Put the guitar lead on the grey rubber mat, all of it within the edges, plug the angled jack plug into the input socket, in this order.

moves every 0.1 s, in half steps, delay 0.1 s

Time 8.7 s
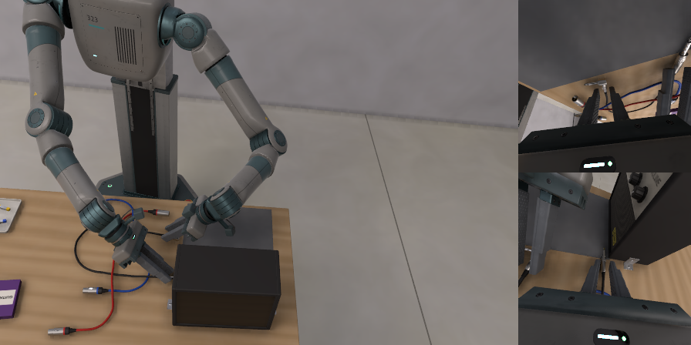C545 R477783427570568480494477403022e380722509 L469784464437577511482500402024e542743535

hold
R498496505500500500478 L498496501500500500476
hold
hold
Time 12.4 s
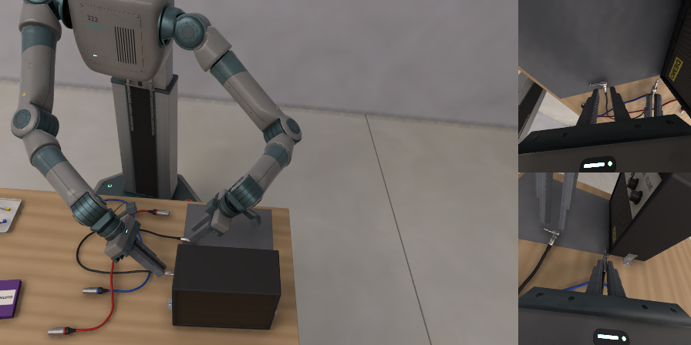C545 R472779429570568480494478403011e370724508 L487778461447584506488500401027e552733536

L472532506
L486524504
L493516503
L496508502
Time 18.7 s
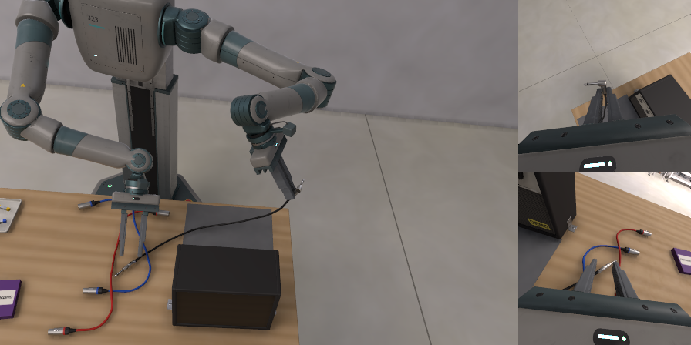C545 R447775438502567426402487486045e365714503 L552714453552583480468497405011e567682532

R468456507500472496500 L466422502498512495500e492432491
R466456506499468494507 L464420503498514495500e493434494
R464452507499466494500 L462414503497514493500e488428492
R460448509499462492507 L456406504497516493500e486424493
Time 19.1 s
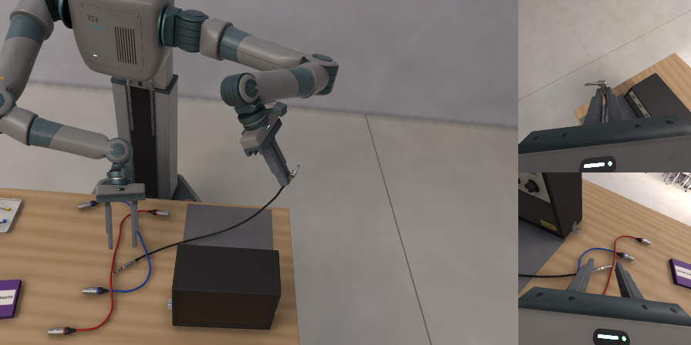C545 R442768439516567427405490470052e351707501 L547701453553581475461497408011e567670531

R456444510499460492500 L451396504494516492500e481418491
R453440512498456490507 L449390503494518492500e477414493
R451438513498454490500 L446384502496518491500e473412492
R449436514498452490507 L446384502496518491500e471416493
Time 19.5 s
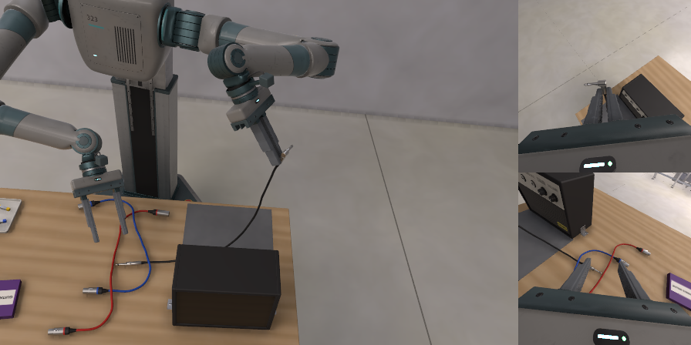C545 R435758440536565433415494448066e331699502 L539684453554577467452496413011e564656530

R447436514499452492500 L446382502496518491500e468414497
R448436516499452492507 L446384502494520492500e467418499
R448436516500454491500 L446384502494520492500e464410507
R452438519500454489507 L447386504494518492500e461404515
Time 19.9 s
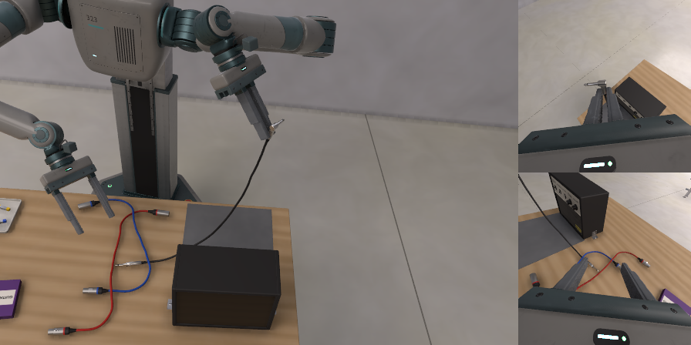C545 R425747443559561448435497424080e308682507 L528662453553573458440497420011e557637530

R456442515500460489500 L454400505496516491500e463414516
R466454513499468492500 L460418504497514493500e469438509
R468460507498474495500 L469434503498512495500e475460502
R472466506498478496503e597318501 L472436501496510495500e475466498
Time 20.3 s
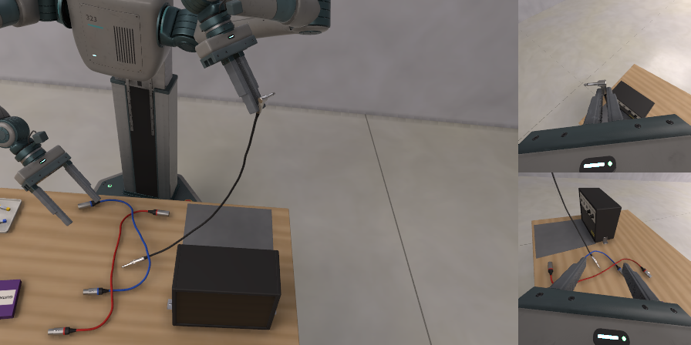C545 R419739445571558460451500413087e305665510 L522648453553570452434499425011e553626533

R469464503498480496500e594350505 L466422502495512493500e469460498
R472470510499482498500e572402505 L458408503495514493500e464452498
R479480511500486500500e545450502 L454412505497516493500
L460430504498512495500
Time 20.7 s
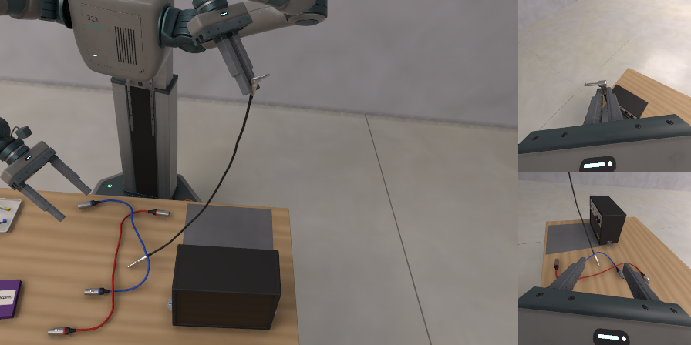C545 R414733445577556468462500407090e317639511 L516635453551567447429499430011e548620533

L479460503
hold
L501494502
L502498504497500499500
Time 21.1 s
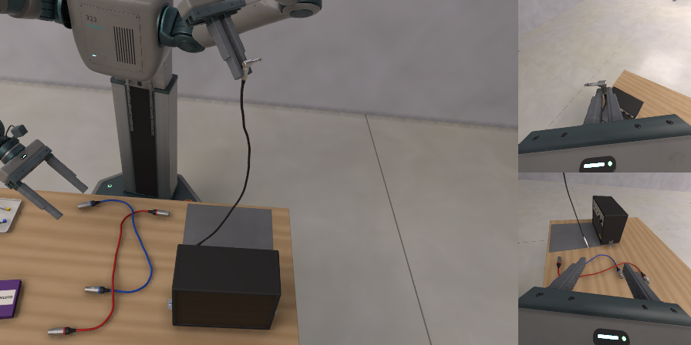C545 R413733446577556470464500407090e320636511 L512628453550566444426500433011e545615533

hold
hold
hold
hold
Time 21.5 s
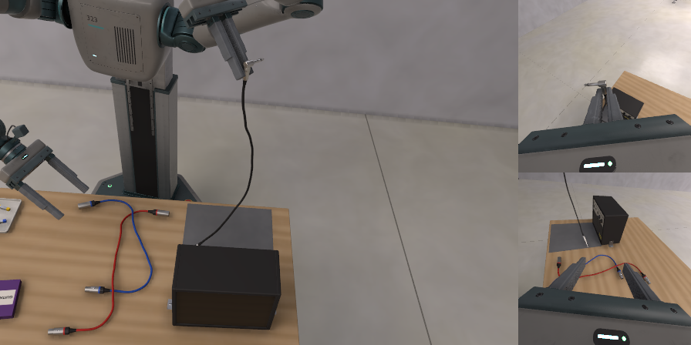C545 R414733446577556470464500407090e320636511 L513628453551565444426500433011e545615533

R498500501
R498502501
hold
hold
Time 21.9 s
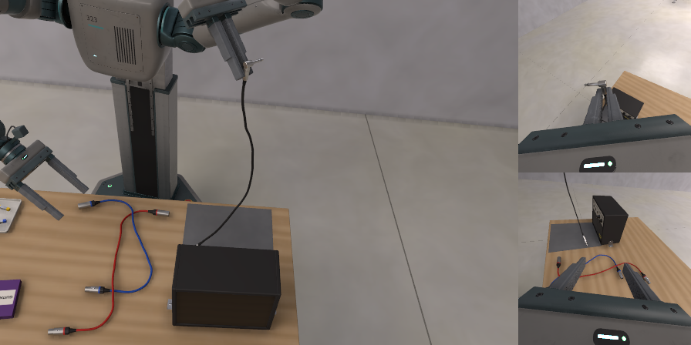C545 R414734445577556470464500407090e320636511 L513628453551565444426500433011e545615533

hold
hold
L488488503
L478476499
L459458496e455452498
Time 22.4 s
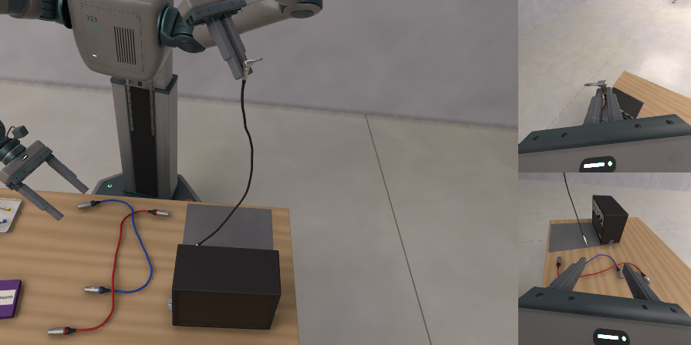C545 R414734445577556470464500407090e320636511 L512627453550565444426500433011e544614533

L445442494e439438500
L435430491e429434498
L435428491
L443432490
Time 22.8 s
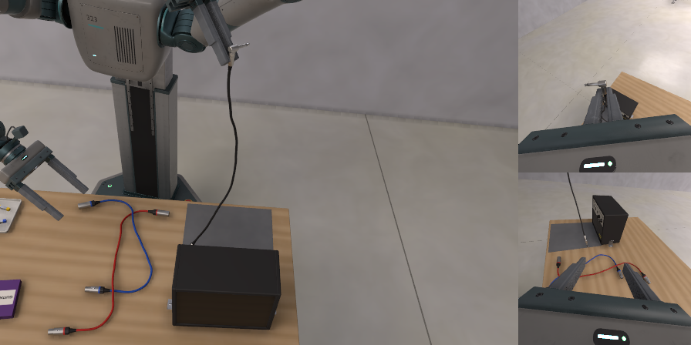C545 R413733445577556470464500407090e320636511 L502616451551566444426500433011e533604533

L458440488
L481452486
L507462486
L537476486
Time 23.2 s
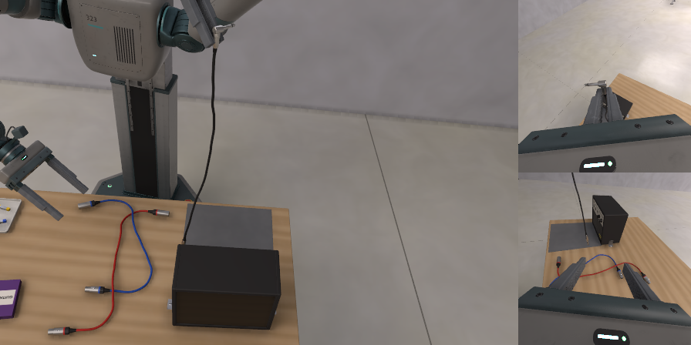C545 R413734445577556470464500407090e320636511 L497608448551566444426500433011e526600532

L561486484
L578494483
L584498483500500500500
L586498482e534522509
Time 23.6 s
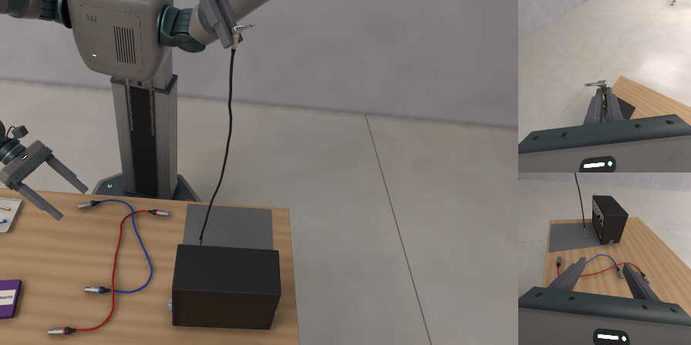C545 R414733445577556470464500407090e320636511 L507606445550566444426500433011e529601532

R499498503 L584498483
L584496483
L581496484
L581502484
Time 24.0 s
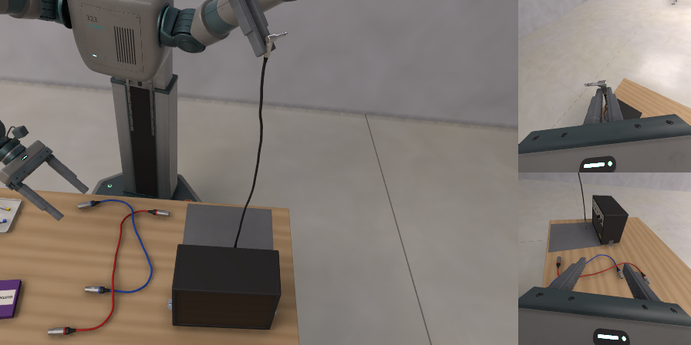C545 R414733445577556470464500407090e320636511 L524606441550566444426500433011e537607534

L572512484
L555532485
L529552485
L495572489503504501500
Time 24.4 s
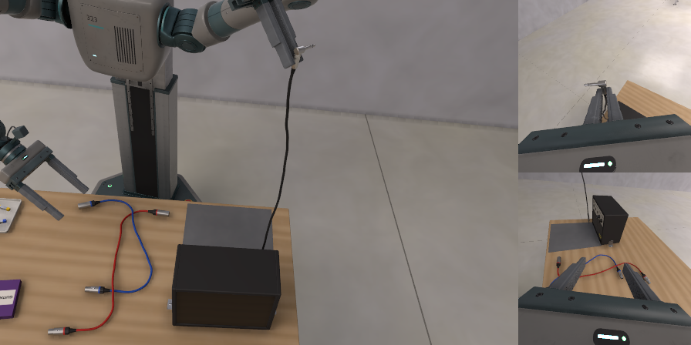C545 R414733445577556470464500407090e320636511 L535611437550566444426500433011e543612534

L466582493506510504500e521532489
L433586497510518509500e513526485
L409586501516524512500e505522481
L392586503520528515500e498520475
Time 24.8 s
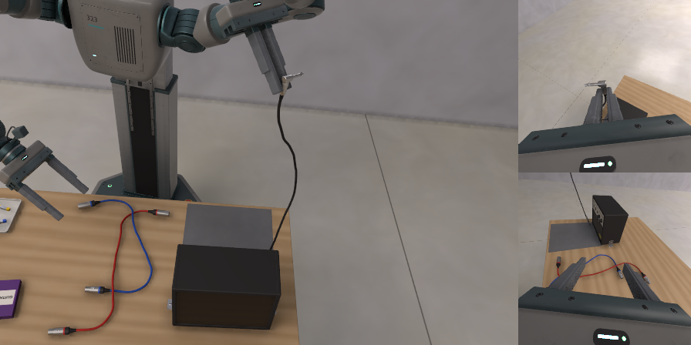C545 R414734445577556470464500407090e320636511 L529624436545569443421500438011e546616533

L391582504520530515500e492518473
L408568503517526514500e493514475
L433548506511520510500
L460524504
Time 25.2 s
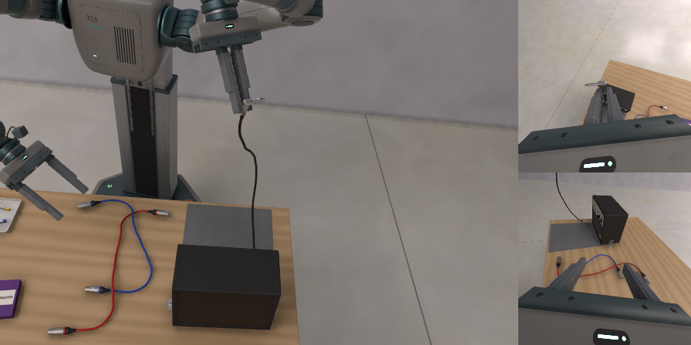C545 R414734445577556470464500407090e320636511 L512638436530578445413500452011e545619530

L481510506503504503500
hold
hold
hold
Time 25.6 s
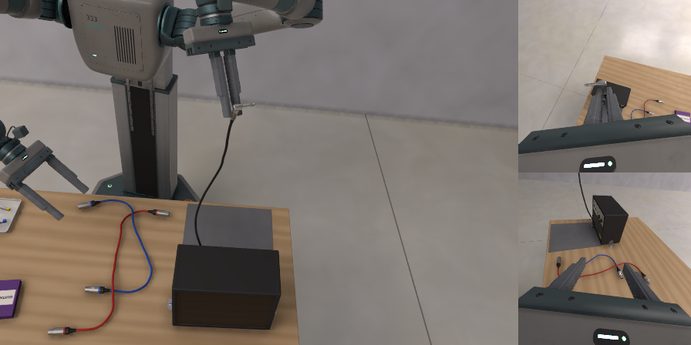C545 R414733445577556470464500407090e320636511 L508641436527580446411499454011e545620528

hold
hold
hold
hold
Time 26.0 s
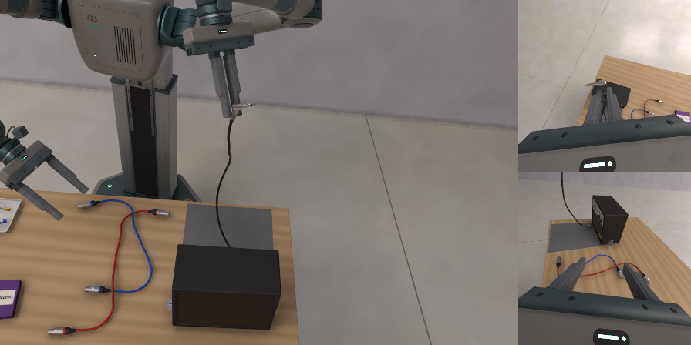C545 R414733445577556470464500407090e320636511 L508641436527580446411499454011e545620528

hold
hold
hold
hold
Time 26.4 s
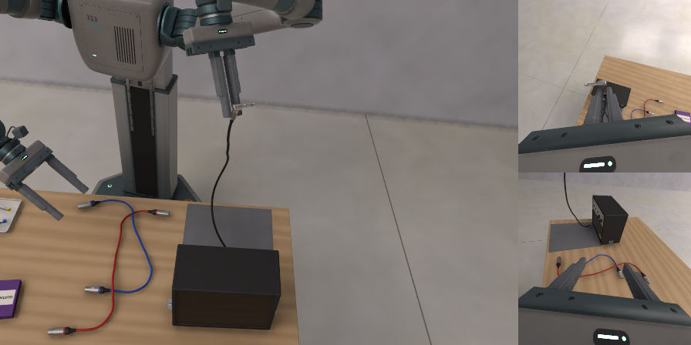C545 R414733445577556470464500407090e320636511 L508641436527580446411499454011e545620528

hold
hold
hold
hold
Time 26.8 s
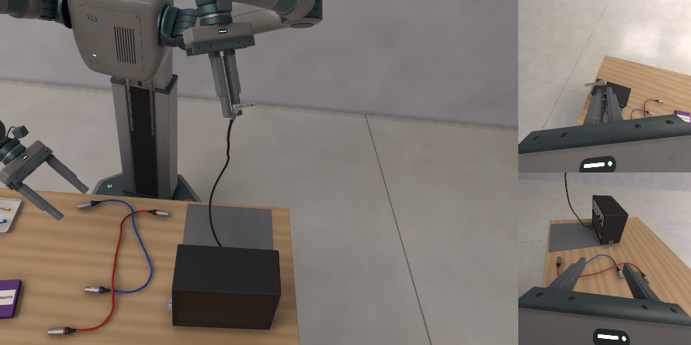C545 R414733445577556470464500407090e320636511 L508641436527580446411499454011e545620528

hold
hold
hold
L497514508500504500500
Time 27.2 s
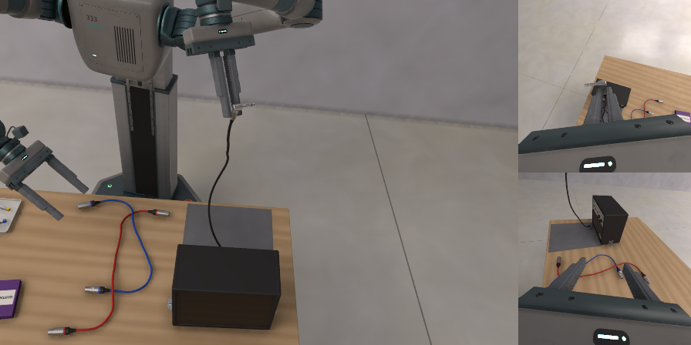C545 R414733445577556470464500407090e320636511 L508641436527580446411499454011e545620528

L497538514500508500500
L497574523500514500500
L496602530500516500500
L496620535500520500500e556572519
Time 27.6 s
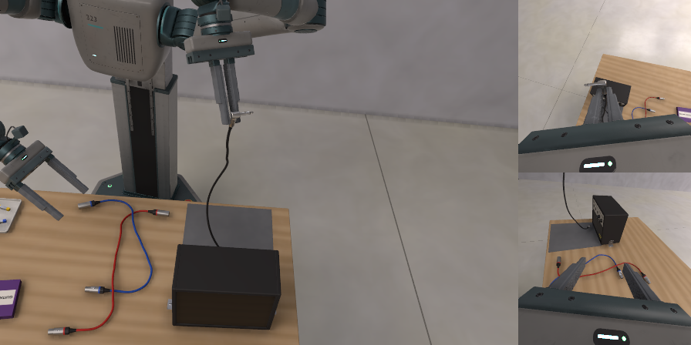C545 R414733445577556470464500407090e320636511 L508652439524580444408500460011e552627530

L493628538500522500500e555576522
L493628538500522500500e552576525
L491628539502522499500e549578522
L493626534504524498500e542576521
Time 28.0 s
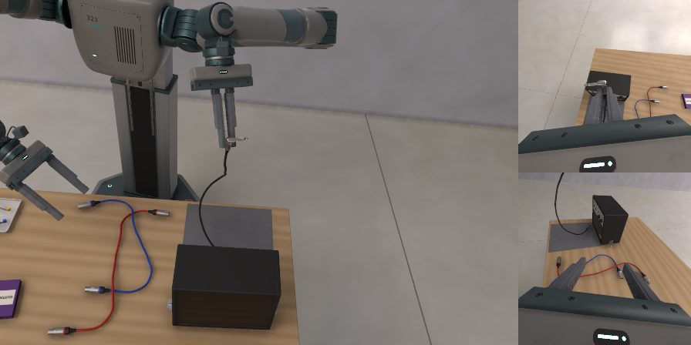C545 R414733445577556470464500407090e320636511 L507674444517579441404500472011e561640535

L493620529505526496500e537570521
L498610520507530490500
L499598512510536483500
L503586501514542477500
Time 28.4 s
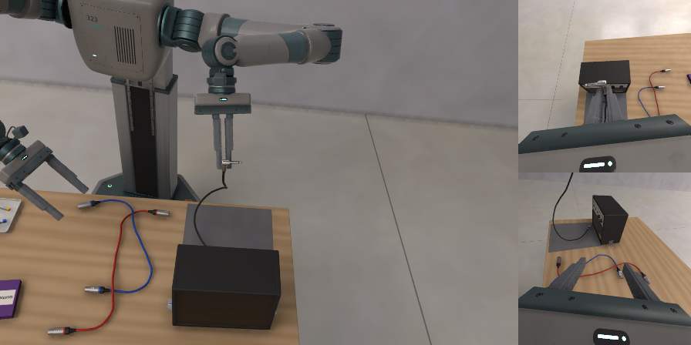C545 R414733445577556470464500407090e320636511 L507692448511581442401504486011e566649537

L502578490515548469500
L504572485516550467500
L505568482515552465500
L508566483517552464500
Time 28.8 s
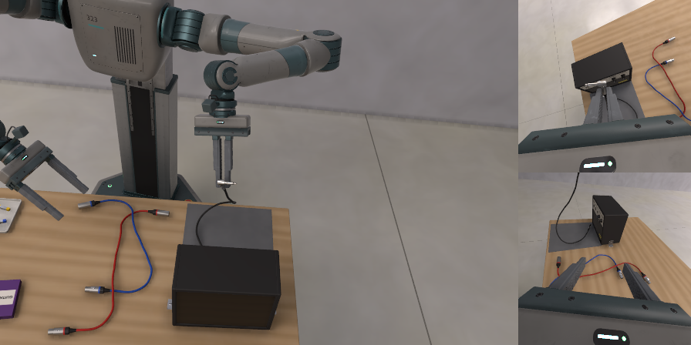C545 R414734445577556470464500407090e320636511 L508708445511584447405524520011e566655535

L508566483517552464500
L508566483517552464500
L508568483517552464500
L508566483518552466500e479510463
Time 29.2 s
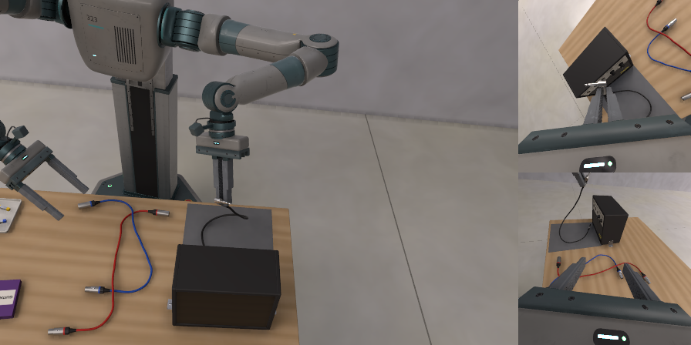C545 R414733445577556470464500407090e320636511 L510719442513587452420538547011e565655532

L505566482518552466500e481520460
L505568487518552466500e478522459
L502570490517552464500
L497570497520550465500
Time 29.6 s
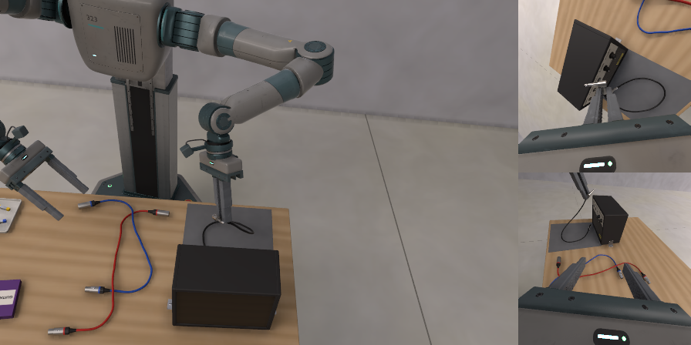C545 R414734445577556470464500407090e320636511 L511733439518589458453545576011e561658524

L495572502522550464500e468520451
L489574509524548465500e463524446
L485578515526548465500e461522445
L482576519526548465500e452520440
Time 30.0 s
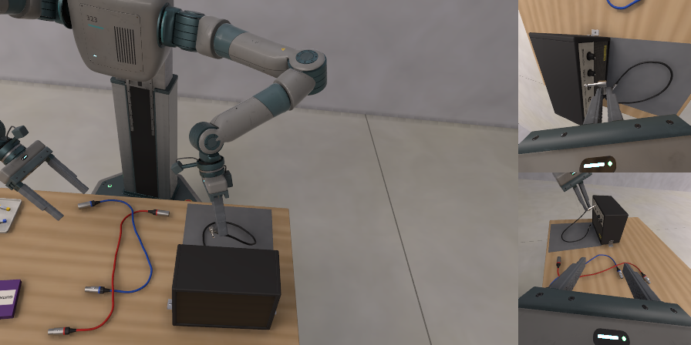C545 R414733445577556470464500407090e320636511 L510746439525590465487540591011e555662516

L481578521526548465500e450528441
L479578522528548464500e451532443
L480580524528546464500
L477578523529546466500e441542441
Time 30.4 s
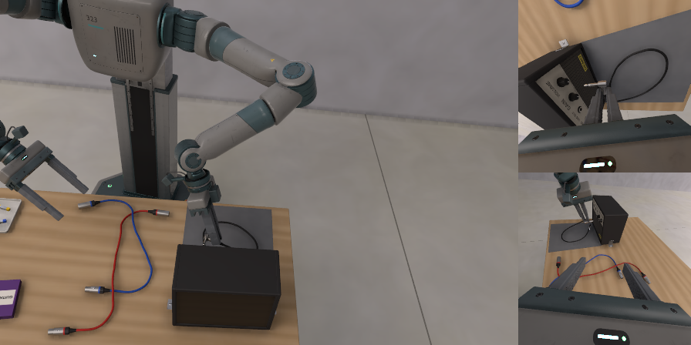C545 R414734445577556470464500407090e320636511 L507759442534589470517525595009e549665509

L479578522527544466500e444548446
L482576519521538469500
L488572516514530472500e448554457
L491558510506518480500e461556471
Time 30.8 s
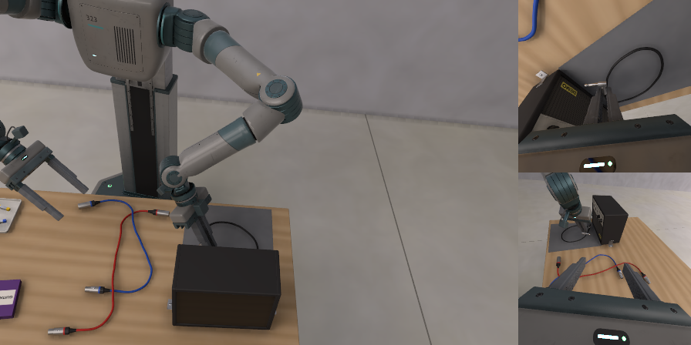C545 R414734445577556470464500407090e320636511 L504773445545585474544505590011e540672500

L496544506501508487500e478550484
L497524503
hold
hold
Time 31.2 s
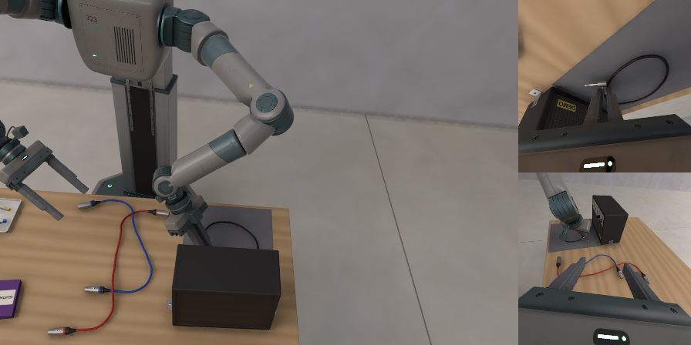C545 R414734445577556470464500407090e320636511 L503781446550582472549500587011e535680496

hold
L496498500499494498500
L492500497499486498500
L488506492498480496500
L486512493498480496500
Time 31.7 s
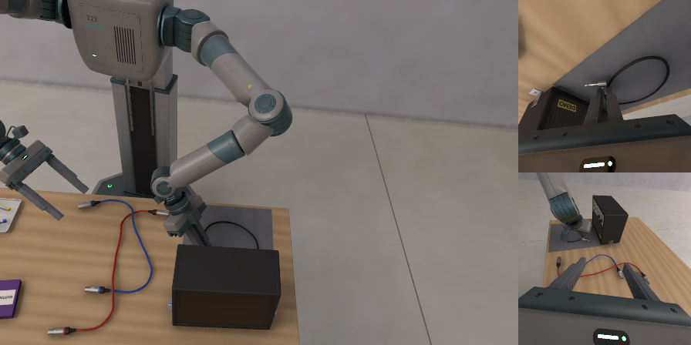C545 R414733445577556470464500407090e320636511 L502781446552582474544500590011e532681494

L487516495
L489514496499494498514
L494510501
L496504502
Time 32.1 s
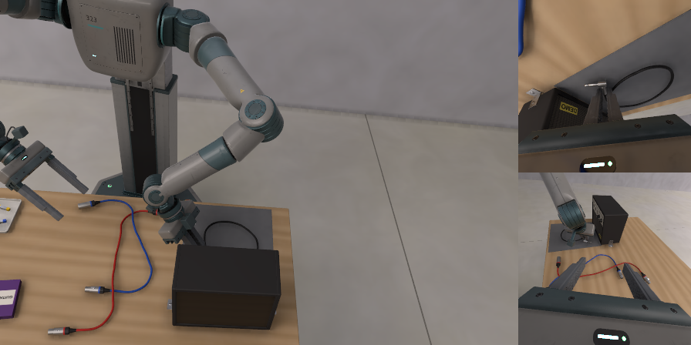C545 R414734445577556470464500407090e320636511 L501784444555581478538500593025e528684491

hold
hold
hold
L499496503498500501505
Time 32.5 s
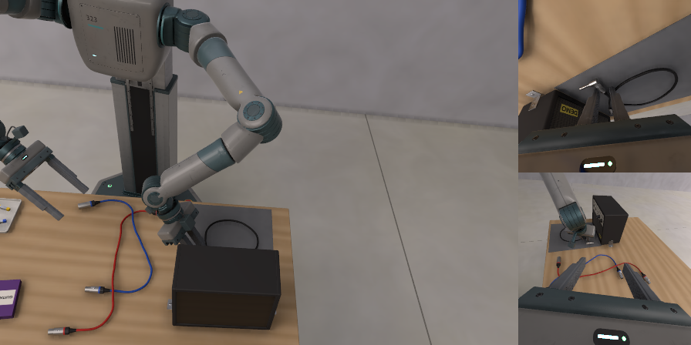C545 R414733445577556470464500407090e320636511 L500784444555581478538500593025e528684491

L496490502
L493482503500500500506
L487472501498498496500
L482466504499492492500
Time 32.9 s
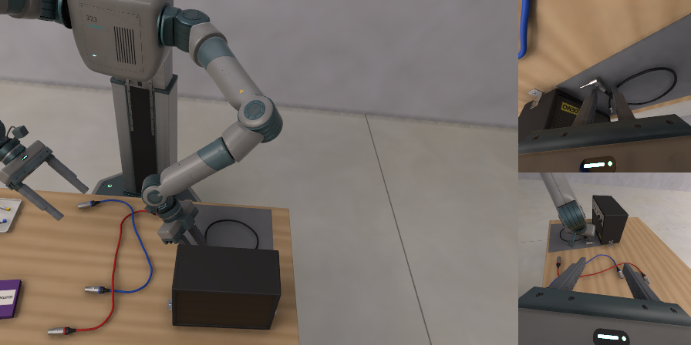C545 R414733445577556470464500407090e320636511 L500782444555581478537500593036e528683491

L479466503496484480500
L477472503493476470504
L478476505491470465500
L479480507490468463500
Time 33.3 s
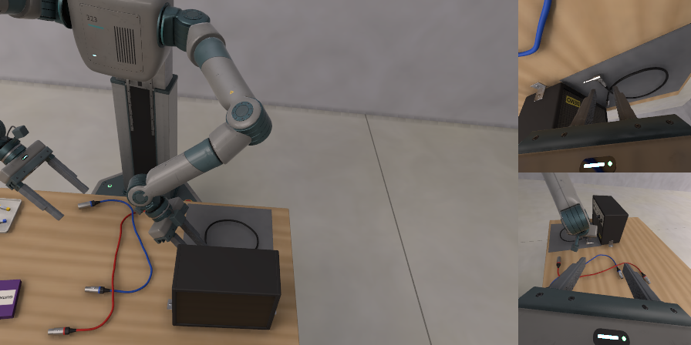C545 R414734445577556470464500407090e320636511 L496777444568571483526499597040e516684485

L484484507491474469500
L487486506494482476500
hold
L497494503498496495500
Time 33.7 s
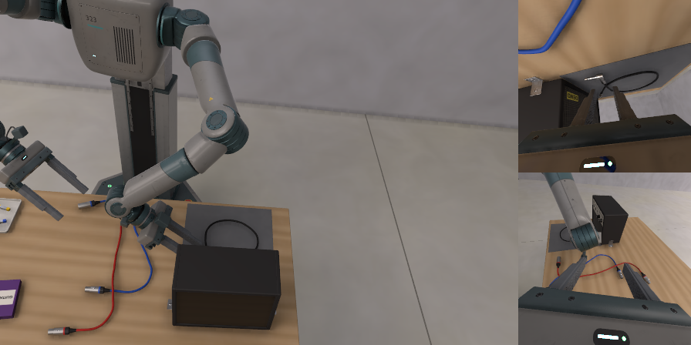C545 R414734445577556470464500407090e320636511 L494775445580559490513500599040e505688482

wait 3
L499498503
hold
L502498504
hold
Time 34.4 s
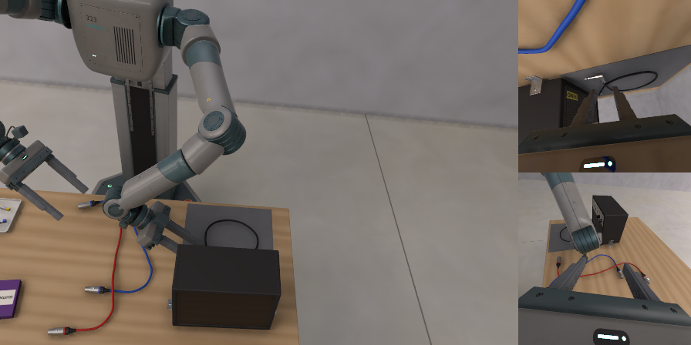C545 R414733445577556470464500407090e320636511 L494775445580559490512500599040e504688481

hold
hold
hold
L503506501500494500494
L506514499500490500483
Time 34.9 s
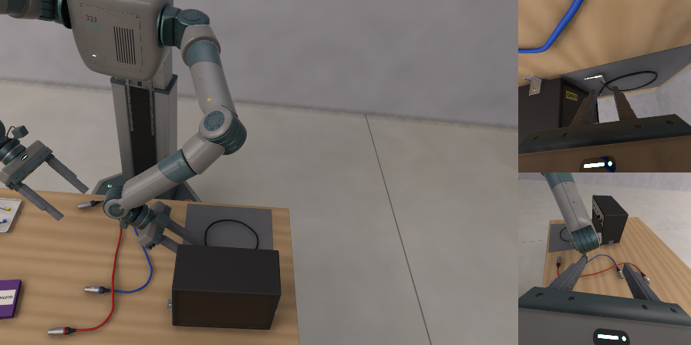C545 R414733445577556470464500407090e320636511 L494775445580559490512500599040e504688481

L510528498500484500500
L514534498500482500500
L515532500500486500500
L513524501
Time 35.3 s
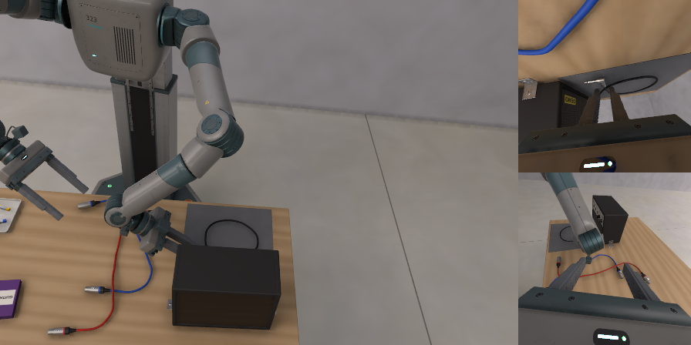C545 R414733445577556470464500407090e320636511 L496780445581559497504500600023e503692481

L507516501
L505510502
hold
hold
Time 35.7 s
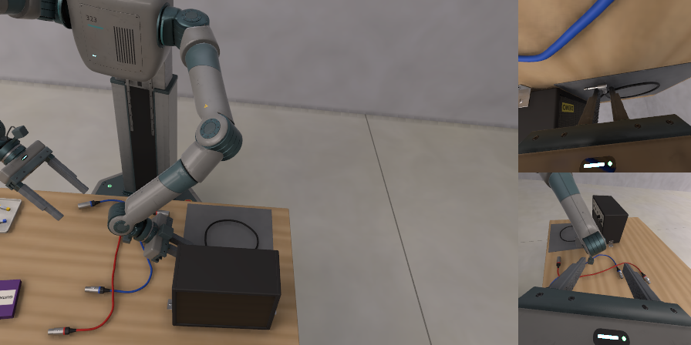C545 R414733445577556470464500407090e320636511 L498784444581559499501500600023e502695482

hold
L499498503500500500478
hold
hold
